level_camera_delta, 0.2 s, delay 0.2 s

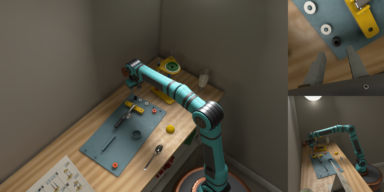R -63 1254 1076, 1 100 0, -83 0 -56, 38. Base. Camera 1347, 0 77 64, 100 0 0

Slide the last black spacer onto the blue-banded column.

R497518499500500500500 B500500500
